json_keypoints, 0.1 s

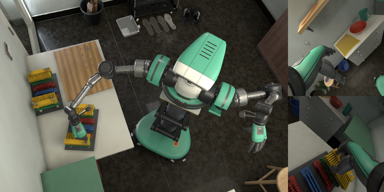R 505 -474 150, 0 0 -100, 61 80 0, 27, tips 15 18 124, 13 77 125, 6 43 74, -10 40 66, -21 39 60. L 198 400 482, 1 0 -100, -87 -50 -1, 96, tips 15 12 123, 21 -106 124, 4 -106 125, -13 -107 122, -28 -104 102. Base. Camera 783 -35 1766, -40 -12 -91, -43 90 7
{"right": {"points": [504.5, -473.4, 270.0, 490.4, -492.5, 150.1, 518.8, -455.1, 150.0], "thumb": [15.2, 18.3, 124.3], "index": [13.4, 77.5, 125.0], "middle": [6.1, 43.2, 73.9], "ring": [-9.9, 40.1, 65.9], "little": [-21.0, 39.0, 59.6]}, "left": {"points": [196.8, 400.1, 602.3, 147.4, 371.2, 481.9, 248.2, 428.6, 482.7], "thumb": [15.1, 12.0, 123.1], "index": [21.1, -105.7, 124.2], "middle": [4.0, -106.2, 125.3], "ring": [-12.5, -106.9, 121.5], "little": [-28.1, -104.4, 102.2]}, "base": [0.0, 0.0, 0.000]}

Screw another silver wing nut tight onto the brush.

{"right": {"points": [513.5, -449.3, 269.2, 499.5, -467.0, 149.3, 526.3, -431.4, 149.2], "thumb": [15.2, 19.2, 124.3], "index": [14.8, 72.8, 124.8], "middle": [6.2, 43.4, 73.6], "ring": [-10.0, 40.1, 65.7], "little": [-20.7, 39.1, 59.7]}, "left": {"points": [196.6, 401.2, 601.9, 147.3, 372.2, 481.5, 248.0, 429.7, 482.3]}, "base": [0.0, -0.1, 0.000]}
